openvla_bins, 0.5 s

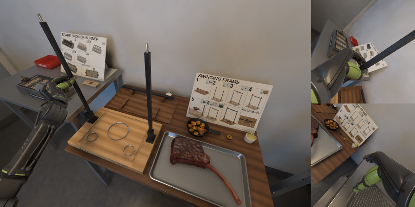R 579 240 329, 0 73 68, 10 -68 73, 96, tips 15 -12 123, 21 106 124, 4 106 125, -13 107 122, -28 104 102. L -401 -121 624, 34 -64 69, 94 24 -24, 11, tips 16 -34 124, 23 -60 125, 6 -60 124, -10 -43 56, -22 -42 51. Base. Head 0 43. Camera 1431, 0 -73 -68

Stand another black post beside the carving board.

128 128 128 128 128 128 255 128 128 128 128 128 128 128 128 128 128 128 128 128 128 128 128 135 135 128 128 128 0 128 128 128 128 128 128 128 128 128 128 128 128 128 128 128 128 128 128 128 128
